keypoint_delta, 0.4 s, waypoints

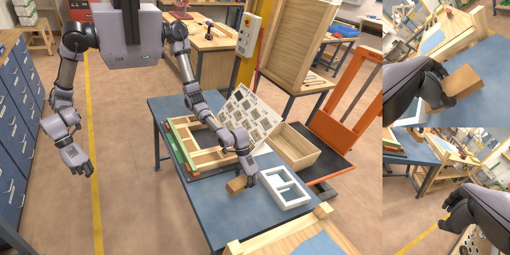R -387 732 564, 0 100 0, 80 0 -60, 29, tips 15 25 124, 22 69 126, 5 68 125, -11 40 66, -27 38 60. L 306 806 606, 0 100 0, -55 1 84, 50, tips 15 -14 124, 23 -79 125, 5 -79 125, -11 -40 59, -27 -38 54. Base. Camera 894, 5 64 77, 100 -8 0

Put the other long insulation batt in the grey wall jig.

R500500501496500502503500496t500500500i500501500m500500500r500500500l500500500 L466470577525504478491496494t502483498i499509499m500509498r500499498l500499497 B500500500
